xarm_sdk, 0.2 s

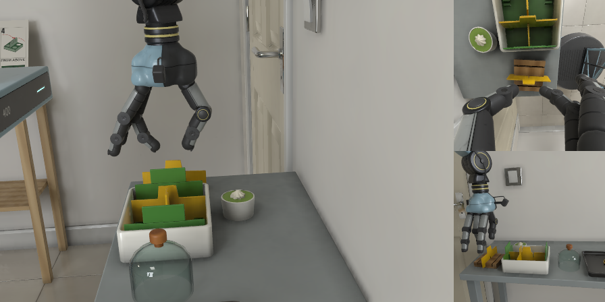R 476 -92 111, 0 0 -100, -100 7 0, 40, tips 0 -33 175, 30 98 176, 0 30 178, -30 100 174. Camera 555 -986 384, 2 95 -32, 100 -4 -4
arm.set_servo_cartesian([476.0, -91.8, 110.9, -179.9, 0.0, -93.9])
arm.set_gripper_position(221)
arm.move_thumb(0.0, -32.8, 175.3)
arm.move_index(30.3, 97.8, 175.5)
arm.move_middle(0.0, 30.1, 177.7)
arm.move_ring(-30.3, 99.5, 174.3)

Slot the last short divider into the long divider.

arm.set_servo_cartesian([476.8, -91.0, 96.8, -179.9, 0.0, -93.9])
arm.set_gripper_position(225)
arm.move_thumb(0.0, -33.5, 175.4)
arm.move_index(30.3, 97.8, 175.6)
arm.move_middle(0.0, 30.1, 177.8)
arm.move_ring(-30.3, 100.5, 174.3)
